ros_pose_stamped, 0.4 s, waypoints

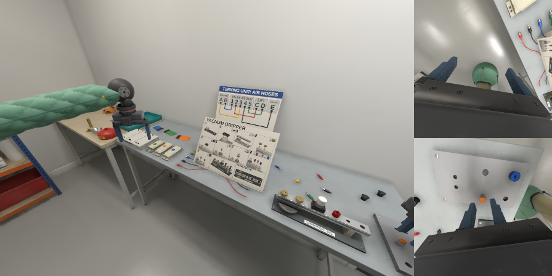R 268 -705 72, 0 0 -100, -93 37 1, 32. L 743 217 259, 0 0 -100, 0 -100 0, 110. Base. Camera 146 -17 571, 86 -14 -50, -16 -99 0
right_pose: {position: {x: 0.2675, y: -0.7049, z: 0.0722}, orientation: {x: 0.560, y: -0.828, z: -0.002, w: 0.001}}
right_gripper: {position: 0.0324}
left_pose: {position: {x: 0.7427, y: 0.2173, z: 0.2591}, orientation: {x: -1.000, y: 0.000, z: 0.001, w: 0.001}}
left_gripper: {position: 0.1100}
base: {forward: 0.0000, left: 0.0000, turn_left: 0.000}

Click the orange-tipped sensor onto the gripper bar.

right_pose: {position: {x: 0.2685, y: -0.7057, z: 0.0329}, orientation: {x: 0.561, y: -0.828, z: -0.002, w: 0.001}}
left_pose: {position: {x: 0.7426, y: 0.2173, z: 0.2592}, orientation: {x: -1.000, y: 0.000, z: 0.001, w: 0.001}}
